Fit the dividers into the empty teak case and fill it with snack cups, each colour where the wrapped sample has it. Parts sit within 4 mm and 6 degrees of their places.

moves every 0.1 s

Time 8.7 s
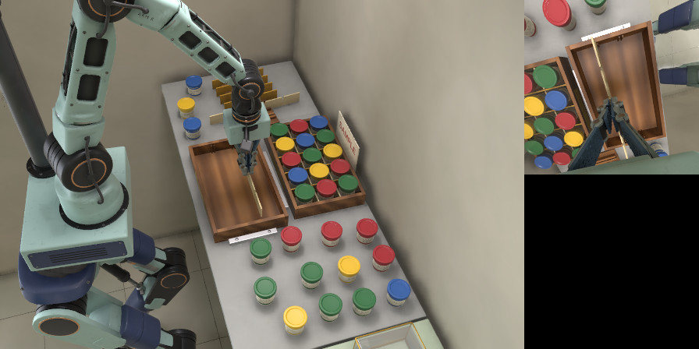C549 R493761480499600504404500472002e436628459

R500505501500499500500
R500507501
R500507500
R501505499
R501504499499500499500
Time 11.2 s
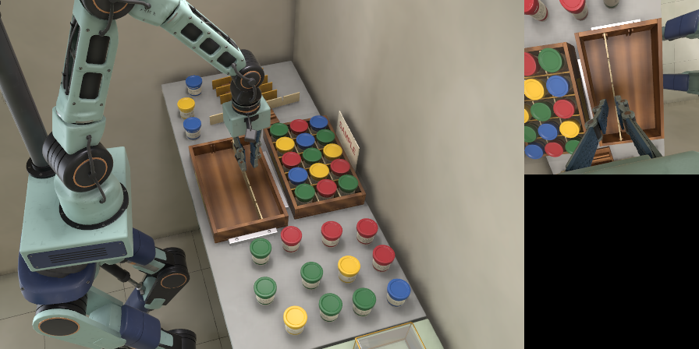C549 R494760487501600500409501458018e436628462

R504495543499471500500
R504500547500469500500
R504501546500470501500
R505500546500470500500
R505500547501470500500
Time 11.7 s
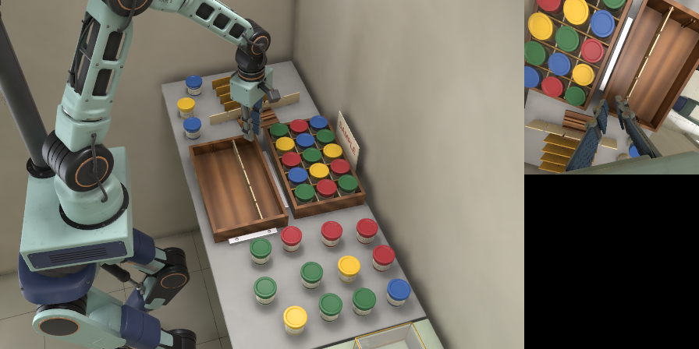C549 R497759512501600499447499415018e442633471

R504500546501470500500
R504500546501470500500
R504501546501470500500
R504501546501470500500
R504503547501469500500
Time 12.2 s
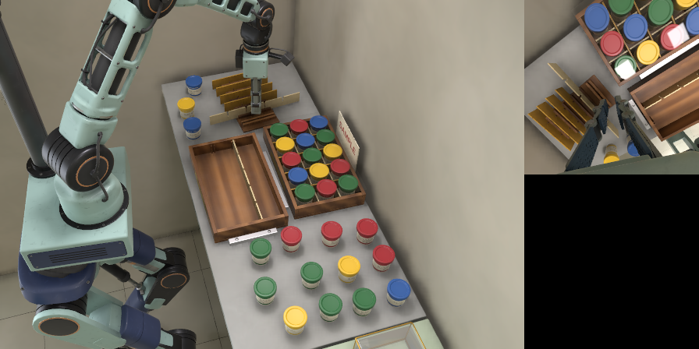C549 R499759535500600499496499400018e450642482

R504506544501471500500
R503513532501479500500
R502517521501486500500
R501512510501493499500
R500504503
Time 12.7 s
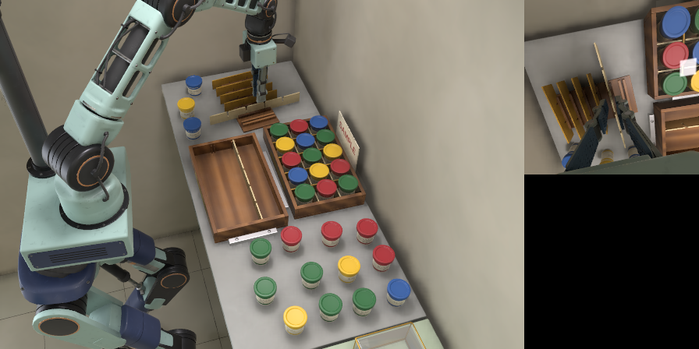C549 R501765553500600499537499407018e456652491

hold
hold
R500510500
R500519500
R500521500
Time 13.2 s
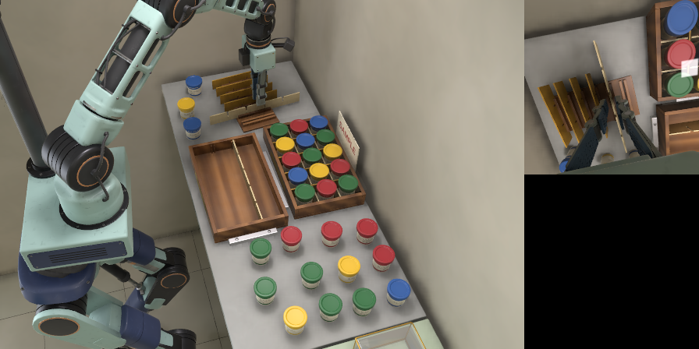C549 R500769553501600500537500407018e457653492

R500517500
R500510499
hold
hold
hold
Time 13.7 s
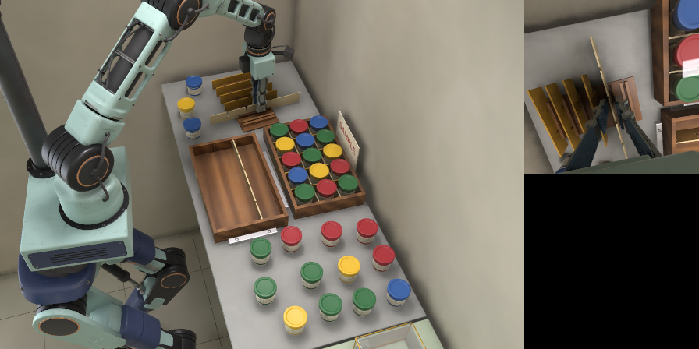C549 R501774553501600500537500407018e458655493

R500500500500500500482
hold
hold
hold
hold
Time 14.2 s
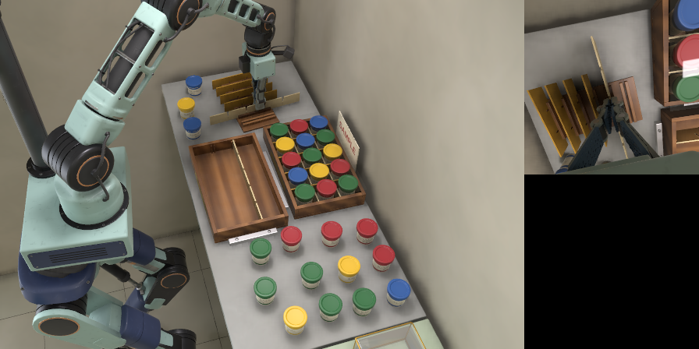C549 R501774553501600500537500407002e458655493

hold
R500497500
R500482500
R500466499500501500500
R498464491500506501500
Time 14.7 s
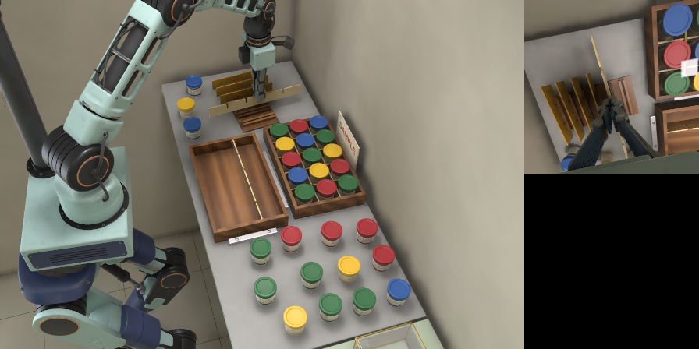C549 R500764552501600501535500406002e456652490

R495472482500512501500
R491485468500520501500
R488494456500527501500
R487499450500530501500
R487500449499531501500
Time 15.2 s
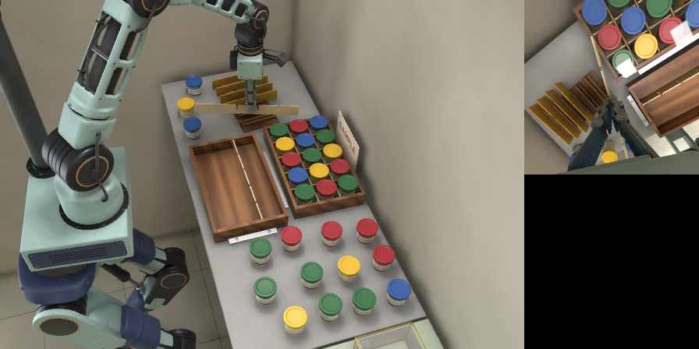C549 R495758531500600502490502400002e447639479

R487500449499531502500
R487500450500531502500
R487500449500532501500
R487500450499531501500
R487500451499530501500
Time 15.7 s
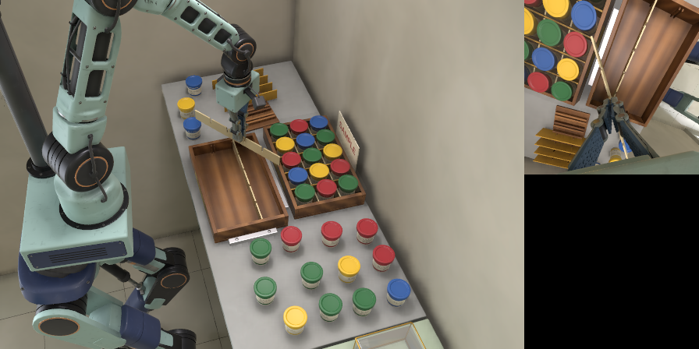C549 R487758503499600503436502424002e436629465

R487500449500531501500
R487500450500531501500
R487502453500529502500
R489508461499524502500
R492511471499518501500
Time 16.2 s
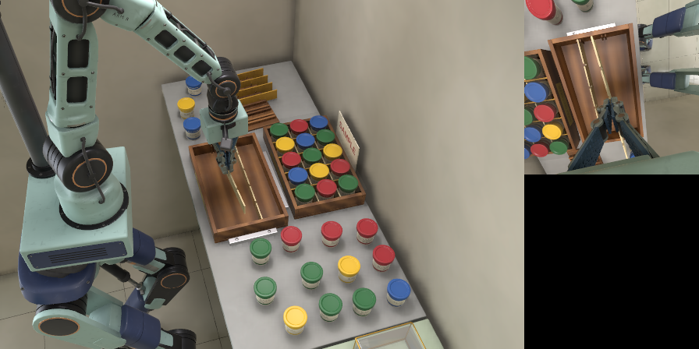C549 R480760478499600505406501467002e427624454

R497508486499509500500
R499503496
hold
hold
R500502501500500500500
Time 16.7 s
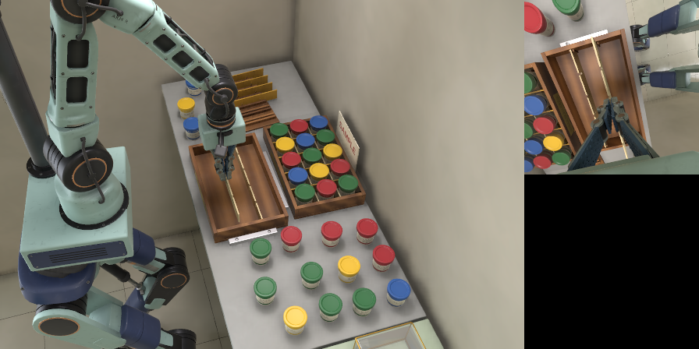C549 R480762476500600504404501471002e427624453

R500504501
R500506501
R500506500
R500505499
R500504498499500499500
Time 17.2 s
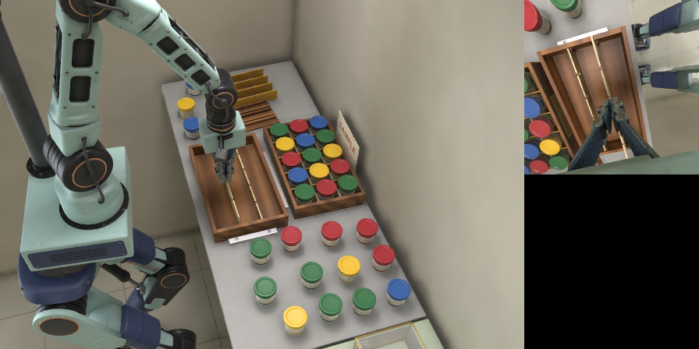C549 R480765476500600504404501471002e430625455

R500504499498501499500
R500505500
R500508501498500500500
R500511501
R500513501499500499500
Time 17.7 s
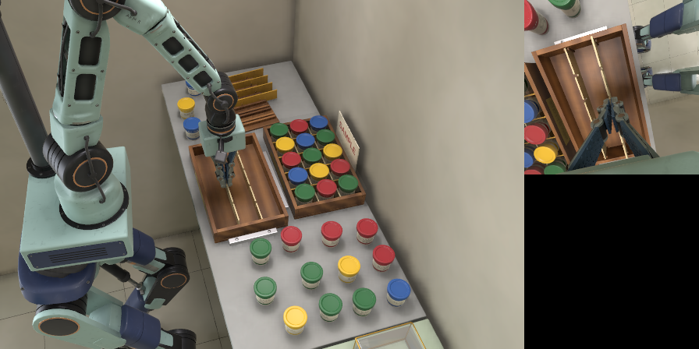C549 R480769476501600501404501472002e433626458

R500513501
R500511501
R500508500
hold
hold
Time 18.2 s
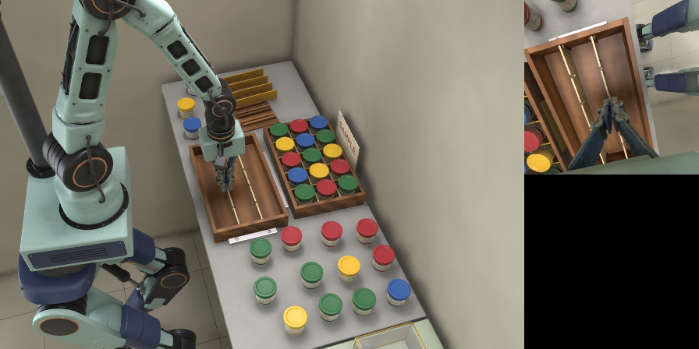C549 R480773477502600500404502472002e436628461

R500502499499500501512
hold
R500501500500500500500
hold
R500497500
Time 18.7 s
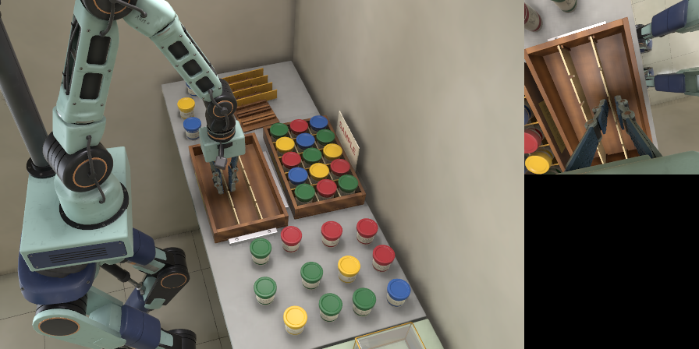C549 R480774477501600500404501472018e437628461

R501482502500499500500
R501467505500497500500
R502466517500490500500
R506473531500482500500
R508485543499476500500
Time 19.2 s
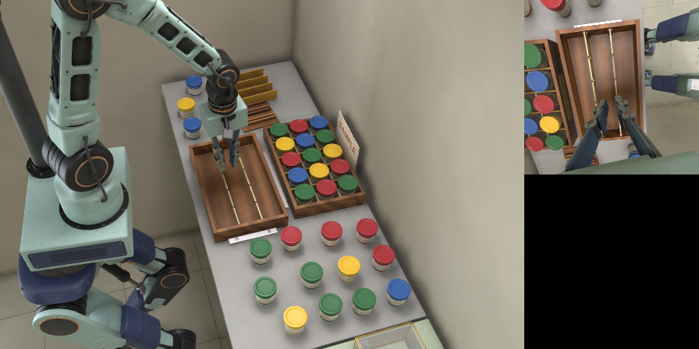C549 R482759486502600500411502454018e428625456

R509495550499472501500
R509500553500470501500
R509501555501469500500
R509500553501469500500
R509500553501469500500
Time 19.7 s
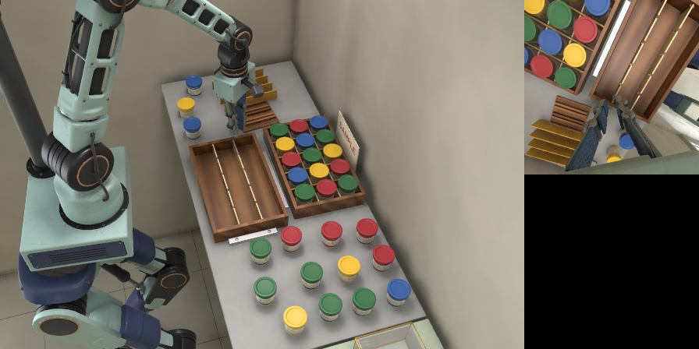C549 R487759516500600499452500412018e437631469

R509501553501470500500
R509500553501470500500
R509500552501471500500
R509500553501470500500
R509503553501470500500
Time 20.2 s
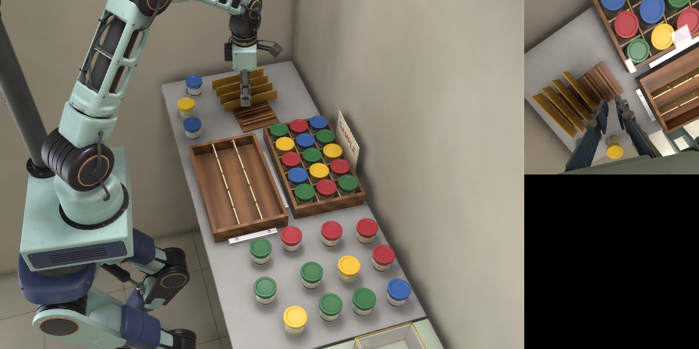C549 R492759542500600499502499400018e447641483

R509506551501471500500
R507512539501478499500
R504517525501486499500
R502512512501493500500
hold
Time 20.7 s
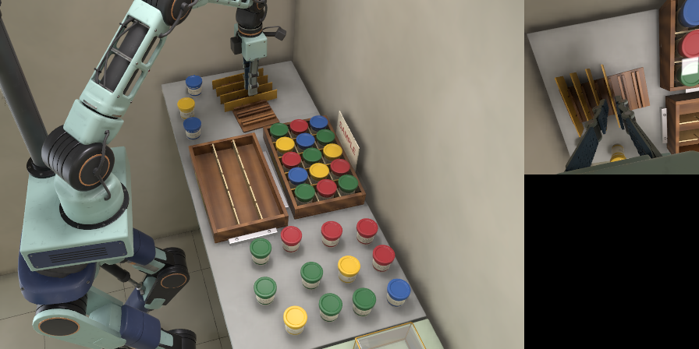C549 R495765561500600499537499407018e454654494

R500500499
hold
R500502500
R500510500
R500518500
